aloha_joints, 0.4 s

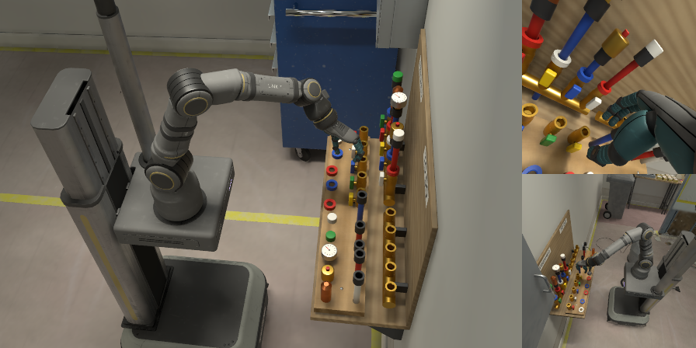R joints 6 15 36 107 -57 47 85, 508 132 196, 5 -3 -100, 92 -38 6, 41, tips 13 12 105, 20 66 105, 5 66 105. Torso joints 452. Base. Camera 516 -925 1348, -15 64 -76, 99 15 -7
[0.107, 0.256, 0.629, 1.874, -0.996, 0.822, 1.482, 0.51, 0.013, 0.012, 0.105, 0.020, 0.066, 0.105, 0.005, 0.066, 0.105, 0.452, 0.000, 0.000, 0.000]

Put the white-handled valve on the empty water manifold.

[-0.188, 0.581, 0.644, 1.608, -1.188, 1.094, 1.776, 0.51, 0.013, 0.012, 0.105, 0.020, 0.066, 0.106, 0.005, 0.065, 0.105, 0.452, 0.000, 0.000, 0.000]
